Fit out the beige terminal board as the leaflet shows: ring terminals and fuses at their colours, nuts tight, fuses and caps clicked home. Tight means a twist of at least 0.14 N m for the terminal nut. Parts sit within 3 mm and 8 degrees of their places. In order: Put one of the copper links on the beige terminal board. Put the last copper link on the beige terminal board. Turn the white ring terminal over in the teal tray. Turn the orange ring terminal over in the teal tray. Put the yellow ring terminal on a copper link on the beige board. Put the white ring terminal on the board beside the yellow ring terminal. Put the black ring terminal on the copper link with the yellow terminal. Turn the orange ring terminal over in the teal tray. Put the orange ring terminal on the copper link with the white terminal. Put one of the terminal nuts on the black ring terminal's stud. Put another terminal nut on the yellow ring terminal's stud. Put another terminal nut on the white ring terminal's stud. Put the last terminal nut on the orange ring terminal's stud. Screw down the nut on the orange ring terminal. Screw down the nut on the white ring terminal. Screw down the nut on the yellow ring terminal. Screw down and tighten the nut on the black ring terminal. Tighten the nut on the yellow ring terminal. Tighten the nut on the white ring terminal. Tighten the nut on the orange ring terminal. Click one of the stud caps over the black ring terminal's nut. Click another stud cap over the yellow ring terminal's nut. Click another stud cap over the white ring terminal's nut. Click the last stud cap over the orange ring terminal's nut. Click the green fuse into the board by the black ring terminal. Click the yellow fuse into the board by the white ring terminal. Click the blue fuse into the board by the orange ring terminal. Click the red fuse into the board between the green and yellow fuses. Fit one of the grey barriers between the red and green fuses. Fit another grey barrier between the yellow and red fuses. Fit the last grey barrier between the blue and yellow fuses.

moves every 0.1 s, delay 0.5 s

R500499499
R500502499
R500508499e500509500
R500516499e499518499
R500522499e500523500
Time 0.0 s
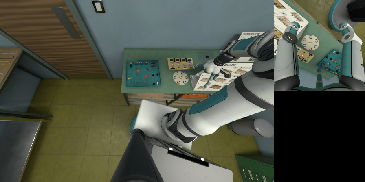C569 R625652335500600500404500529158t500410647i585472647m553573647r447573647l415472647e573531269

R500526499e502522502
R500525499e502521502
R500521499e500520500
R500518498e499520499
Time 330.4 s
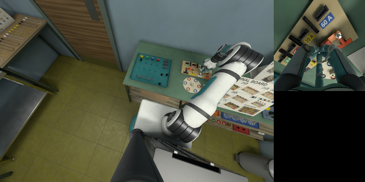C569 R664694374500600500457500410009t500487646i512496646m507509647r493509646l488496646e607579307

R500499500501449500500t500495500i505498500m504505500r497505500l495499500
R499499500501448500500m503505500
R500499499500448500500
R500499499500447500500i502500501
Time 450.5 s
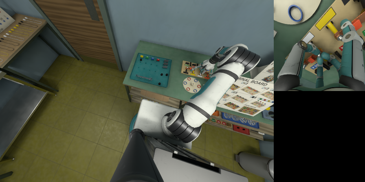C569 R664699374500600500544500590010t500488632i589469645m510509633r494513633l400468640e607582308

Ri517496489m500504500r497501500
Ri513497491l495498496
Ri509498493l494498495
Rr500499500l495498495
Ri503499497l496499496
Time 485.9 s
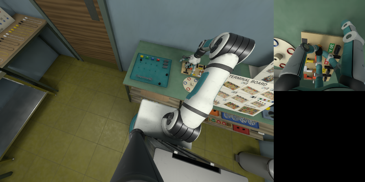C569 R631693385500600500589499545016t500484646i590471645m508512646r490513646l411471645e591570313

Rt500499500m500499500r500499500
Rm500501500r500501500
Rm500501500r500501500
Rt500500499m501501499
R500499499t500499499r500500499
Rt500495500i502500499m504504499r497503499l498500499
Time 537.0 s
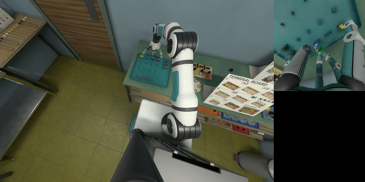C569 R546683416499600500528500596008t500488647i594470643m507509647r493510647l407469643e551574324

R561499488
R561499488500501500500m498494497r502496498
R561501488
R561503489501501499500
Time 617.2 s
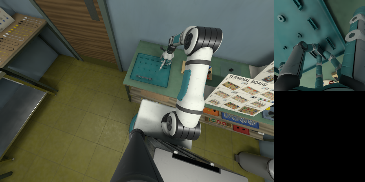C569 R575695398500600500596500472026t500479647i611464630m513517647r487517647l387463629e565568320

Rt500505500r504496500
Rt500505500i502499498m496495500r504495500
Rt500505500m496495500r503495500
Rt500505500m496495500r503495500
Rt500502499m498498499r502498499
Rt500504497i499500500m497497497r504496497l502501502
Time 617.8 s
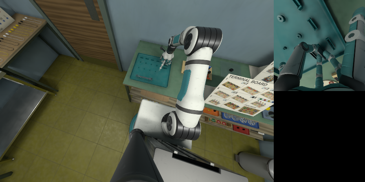C569 R574695398500600500596500472021t500482647i610464631m511515647r490515647l387463629e564568320

Ri497501503r504497496l504502504
Rt500505498i496502504m496496497r505496497l506502505
Ri497501503l506502505
Ri497501502r504497498
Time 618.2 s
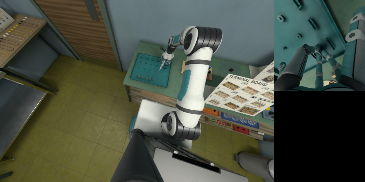C569 R574695398500600500596500472011t500487648i612464630m508511648r492510648l387463629e564568320

Rl506502504
R501498499i498501502
R501495499i496501503m495497498l505502504
R501490499r505497498l505502503
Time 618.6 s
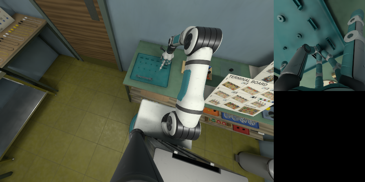C569 R574695398500600500596500472009t500488646i608465634m508510647r493509647l392465634e564568320

R500485499i498500501
R500481499i499500500r505497497
R500480499i499501501
R501482499i497501502
R501488499
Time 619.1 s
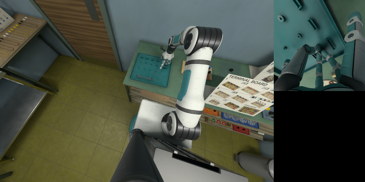C569 R574695398500600500596500472008t500488646i604466637m508510647r493509647l398467638e564567319

Ri499500500m495497497r506498497
Ri499500500
hold
R503498499500499500500
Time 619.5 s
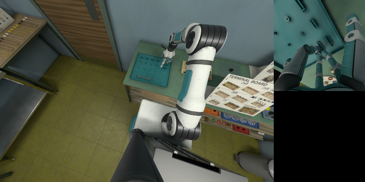C569 R574687398500600500596500472008t500488646i601467639m508510647r493509647l403469641e564563316

R515491497500494500500
R531483494501487500500
R546476491502481500500
R556475490503477499500
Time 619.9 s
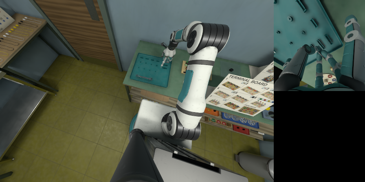C569 R574685398500600500596500472008t500488646i599468640m508510647r493509647l403469641e564562316

R562481489503474499500
R565490489502473498500
R566495489502472498500
R565498489503472498500
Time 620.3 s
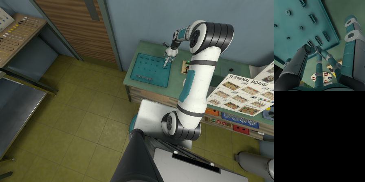C569 R581682397500600501598500482008t500488646i598468640m508510647r493510647l403469641e567560314

R565499489503472497500i499501501m494497497
R565500488502472497500
R566499488502472496500
R566499489503472496500
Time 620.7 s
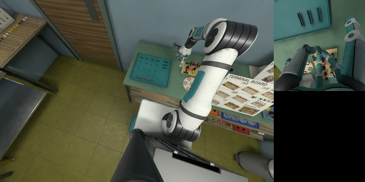C569 R606674393500600505598499519008t500489646i598468640m508510647r493510647l403469641e577557309

R565499489503472496500
R564501489503473496500
R558510490502476496500
R548520491502479496500
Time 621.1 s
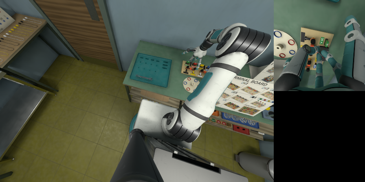C569 R634674389500600508582495557008t500489646i598468641m508510647r493510647l403469641e590561306

R527527495501487497500
R509526498
R499516499
hold
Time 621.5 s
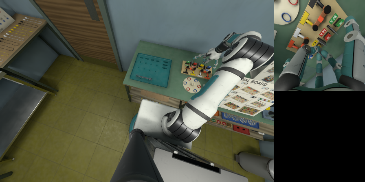C569 R663674384501599513552489585008t500489646i597469641m508510647r493510647l403469641e603570304

R498499500
hold
hold
hold
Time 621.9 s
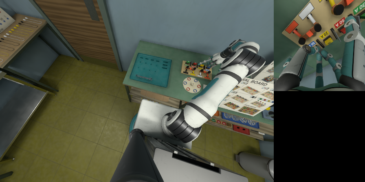C569 R676685382501599514533486593008t500489646i597469641m508510647r493510647l403469640e610582305

hold
R498499499
hold
hold
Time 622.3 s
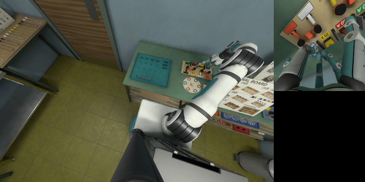C569 R676686382502599514534486593008t500489646i597469641m508510647r493510647l403469640e611582305

hold
R499504499
R499508499501501499500
R499508499
R500505499
R500504499
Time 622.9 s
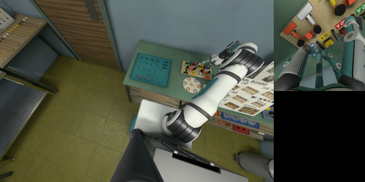C569 R675686382502599514534486593008t500489646i597469641m508510647r493510647l403469640e610582305

R500503499
R499501497
R498500496
R498498495
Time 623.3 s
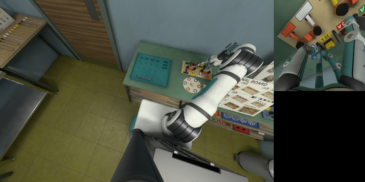C569 R675689382503599515534485593008t500489646i597469641m508510647r493510647l403469640e611583306

R498499495
hold
hold
R499500499
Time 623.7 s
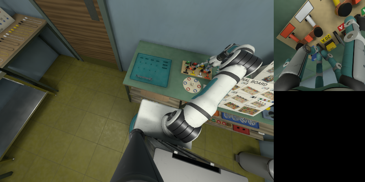C569 R675691382503599515534485593008t500489646i597469641m508510647r493510647l403469640e611584306

R499502499499500501500
R500502501496500502500
R501501503492500502500
R500500504490500502500
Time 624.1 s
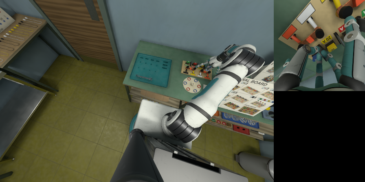C569 R675691381503599515534485593008t500489646i597469641m508510647r493510647l403469640e611582305

R500500503490500503500
R501500503491500503500
R501500503492500502500
R500500501494500501500
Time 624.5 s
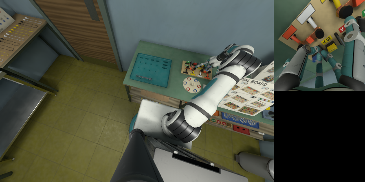C569 R675692381501599511534489593008t500489646i597469641m508510647r493510647l403469640e611585306

hold
hold
R499498498
hold
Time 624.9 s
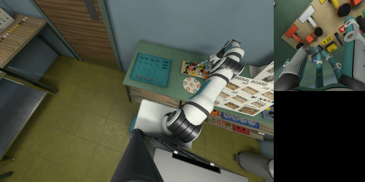C569 R676692382497600497535504594008t500489646i597469641m508510647r493510647l403469640e612599310

hold
R499499499t500502499m494498498r505498498
Rt500501499m498499499r502499499
Rt500499500m501500500r500501500
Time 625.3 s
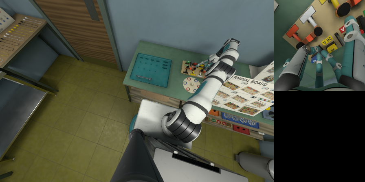C569 R676692383496600493535508594008t500489646i597469641m508510647r493510647l403469640e612608312

Rm500501500
Rt500499500m500501500r500501500
Rt500499500r499501500
Rt500497500m501502500r498502500
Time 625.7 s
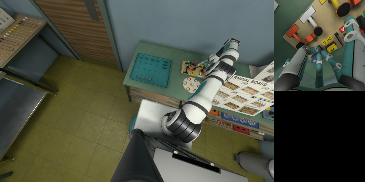C569 R676692383496600494535507594008t500489646i597469641m508510647r493510647l403469640e612607312

Rt500494500i504499498m503506499r496506499l496499498
Ri509497494l491497494
Ri511496492m502504499r495506500l490496493
Ri509497492m501503500r495505501l490496492
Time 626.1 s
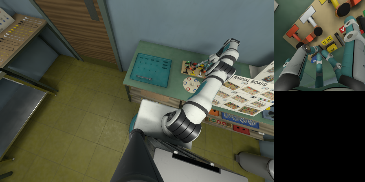C569 R676692383496600493535507594011t500487646i597469641m510511647r492511647l403469641e612608312

Ri507497494r495505502l493497494
Ri505498496m501502501l495499496
Rr495504503
Ri501500499m501500501r495504503
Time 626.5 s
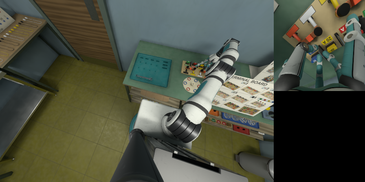C569 R676692383496600493535507594020t500482646i603467638m511515646r491514645l397467637e612608312

R499499498r495504504
R499490497i502499498m502500501r494504504
R499477496m502499501l500500499
R498469491501500500500m500499500r497501502
R495468484502500499500i501500499r502498499
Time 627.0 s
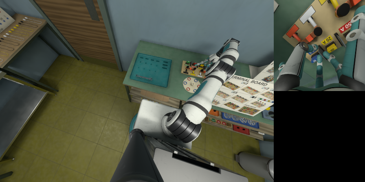C569 R676692383496600494535507594022t500481646i612464630m511517646r490515644l388464630e612607312

R493468480502500499500r504497498l499499499
R494475484r504497498l500500501
R496488492501500500500r502498499l500500501
Ri502499498
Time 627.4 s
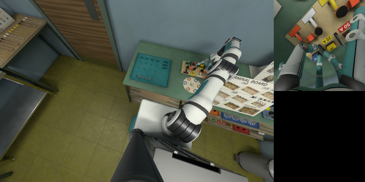C569 R675688382496600494535507594026t500481646i612463630m512517647r486519648l388464630e612603311

hold
hold
R496478487501500499500t500496500i501500499m502503500r498503500
R492459475503500498500t500492500m504505500r496506500l500500499
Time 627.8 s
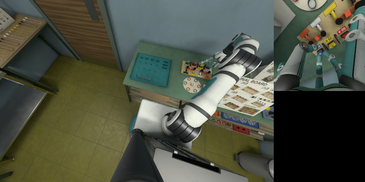C569 R674675376498600496535504594024t500481646i611464631m512516647r488517647l387463629e610582306

R492458474503500498500t500490500m506508500r494508500
R494473481t500489500m506509500r493509500
R497487492500500500500t500489500m507510500r493510500
Rt500489500m507510500r493510500l498499498
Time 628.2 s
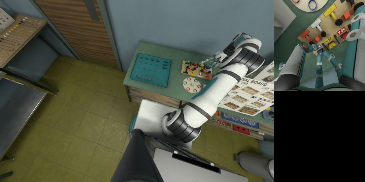C569 R673675375498600497535504594023t500481646i613463629m512516647r489516647l388464630e609581306

Rt500490500m507509500r493509500l498499498
hold
Rl496499496
hold
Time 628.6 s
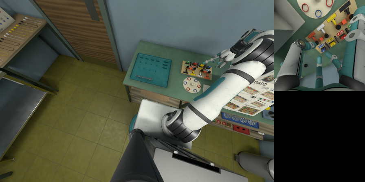C569 R671661367500600500535500594041t500471646i612464630m517523647r484523646l391465632e604563298

Rl497499498
hold
Rl496499496
Rl497499497
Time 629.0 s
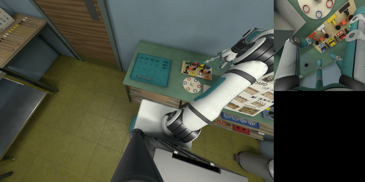C569 R671660366500600500535500594067t500458646i611464631m524533647r476533647l392465633e604563297

hold
hold
hold
hold
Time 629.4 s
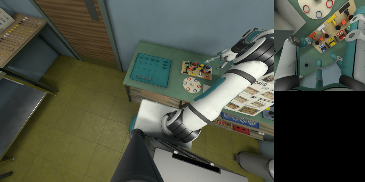C569 R671660366500600500535500594070t500457646i611464631m525535647r475535647l390464632e604563297

hold
hold
hold
hold
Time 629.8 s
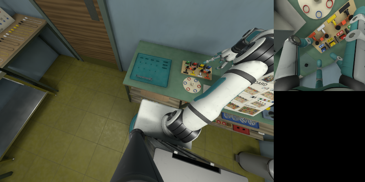C569 R671660366500600500535500594070t500457646i611464631m526535647r475535647l388464629e604563297

hold
hold
hold
hold
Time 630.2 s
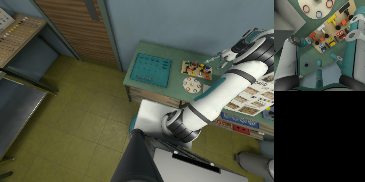C569 R671660366500600500535500594070t500457646i611464631m526535647r475535647l388464629e604563297

done
